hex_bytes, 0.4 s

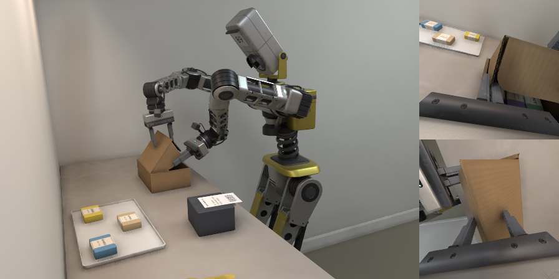R -197 325 1371, 12 99 5, -91 13 -39, 60. L -143 387 1286, -81 46 -37, -42 -2 91, 2. Base. Camera 1371, -1 23 97, 100 4 0

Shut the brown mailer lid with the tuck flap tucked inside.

8008008007F98067F380C7FF8037FC8097F37FB919800800800
